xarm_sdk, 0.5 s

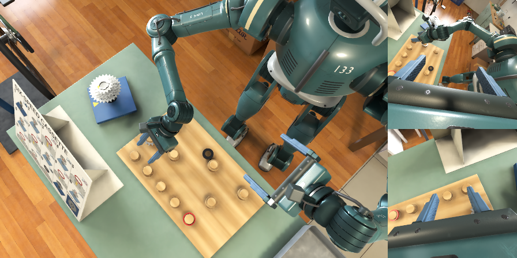R 556 -277 139, 62 -22 -75, -33 -94 1, 62. L 443 33 449, -26 -81 -53, -95 11 30, 110. Base. Camera 665 -16 1084, -27 -18 -95, -61 80 2
right.set_servo_cartesian([555.8, -277.1, 139.3, 179.6, -41.2, -19.2])
right.set_gripper_position(477)
left.set_servo_cartesian([442.9, 32.9, 448.6, 150.7, -52.7, -72.5])
left.set_gripper_position(850)
base.move(0.0, 0.0, 0.0)

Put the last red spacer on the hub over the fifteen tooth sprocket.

right.set_servo_cartesian([594.2, -160.9, 118.3, 179.5, -41.7, 0.5])
left.set_servo_cartesian([442.9, 33.0, 448.9, 150.7, -52.7, -72.5])
